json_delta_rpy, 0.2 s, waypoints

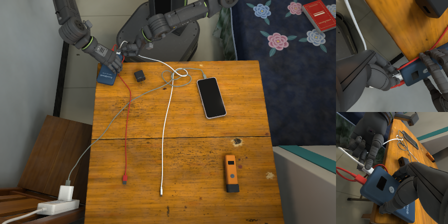R 484 97 668, 5 3 -100, -23 97 2, 63, tips 9 0 105, 15 76 106, 1 76 105, -11 77 102, -23 70 92. L 414 89 661, 63 -77 -8, 2 -8 100, 0, tips 14 -31 104, 21 -44 106, 5 -43 105, -8 -37 47, -18 -35 43. Base. Camera 809 559 1551, -29 -17 -94, -51 86 0

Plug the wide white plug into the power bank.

{"right": {"position": {"x": -4.7, "y": -0.4, "z": -1.7}, "rotation": {"roll": -0.1, "pitch": 0.1, "yaw": -0.3}, "grip": 0.60, "thumb": {"thumb_x": 6.4, "thumb_y": 45.6, "thumb_z": -6.8}, "index": {"index_x": 1.5, "index_y": -26.6, "index_z": -3.0}, "middle": {"middle_x": 1.8, "middle_y": -16.0, "middle_z": -2.4}, "ring": {"ring_x": 0.9, "ring_y": -6.6, "ring_z": 0.0}, "little": {"little_x": 0.1, "little_y": 0.5, "little_z": 0.0}}, "left": {"position": {"x": 6.6, "y": 0.6, "z": 2.4}, "rotation": {"roll": 0.0, "pitch": 0.1, "yaw": 0.5}, "thumb": {"thumb_x": 5.9, "thumb_y": -40.1, "thumb_z": -26.0}, "index": {"index_x": -8.1, "index_y": 24.0, "index_z": -13.6}, "middle": {"middle_x": -2.2, "middle_y": 20.4, "middle_z": -14.4}, "ring": {"ring_x": -0.2, "ring_y": 0.4, "ring_z": -0.4}, "little": {"little_x": 0.6, "little_y": 0.8, "little_z": 0.9}}, "base": {"forward": -0.2, "left": 0.0, "turn_left": 0.0}}
